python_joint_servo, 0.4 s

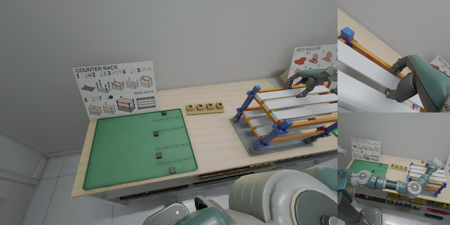R joints 100 110 -94 66 103 -60 -32, 284 -753 1120, 1 -1 -100, 96 -29 1, 44, tips 15 16 124, 24 75 126, 6 75 125, -10 43 56, -22 42 51. Torso joints 817. Base. Head -26 51. Camera 119 -41 1532, 57 -27 -78, -43 -90 0
arm.servo_j([1.747, 1.922, -1.636, 1.152, 1.791, -1.055, -0.552])
arm.gripper.move(0.044)
arm.move_thumb(0.015, 0.016, 0.124)
arm.move_index(0.024, 0.075, 0.126)
arm.move_middle(0.006, 0.075, 0.125)
arm.move_ring(-0.010, 0.043, 0.056)
arm.move_little(-0.022, 0.042, 0.051)
torso.move(0.817)
base.move(0.000, 0.000, 0.000)
head.move(-0.446, 0.892)

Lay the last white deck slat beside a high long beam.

arm.servo_j([1.732, 1.915, -1.564, 1.148, 1.763, -1.110, -0.534])
arm.gripper.move(0.047)
arm.move_thumb(0.014, 0.014, 0.124)
arm.move_index(0.024, 0.076, 0.126)
arm.move_middle(0.006, 0.076, 0.125)
arm.move_little(-0.021, 0.042, 0.051)
